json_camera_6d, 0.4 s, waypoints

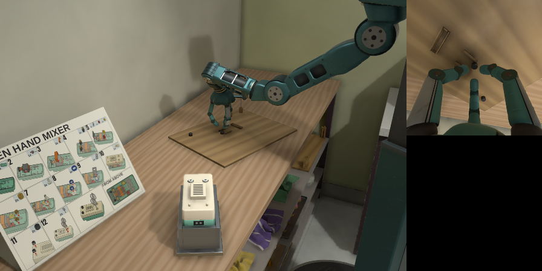R 78 -51 1540, 1 89 45, -60 36 -71, 26, tips 0 -22 152, 18 10 152, -18 11 152. Base. Camera 702, -1 -89 -45
{"arm": {"position": [0.078, -0.051, 1.540], "rotation": [0.798, 0.261, -0.542, -0.602, 0.362, -0.712], "gripper": 0.026, "thumb": [0.000, -0.022, 0.152], "index": [0.018, 0.010, 0.152], "middle": [-0.018, 0.011, 0.152]}, "base": [0.000, 0.000, 0.000]}

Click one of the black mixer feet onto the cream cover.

{"arm": {"position": [0.078, -0.022, 1.553], "rotation": [0.799, 0.261, -0.542, -0.602, 0.363, -0.712], "gripper": 0.026, "thumb": [0.000, -0.022, 0.152], "index": [0.019, 0.010, 0.153], "middle": [-0.019, 0.011, 0.153]}, "base": [0.000, 0.000, 0.000]}
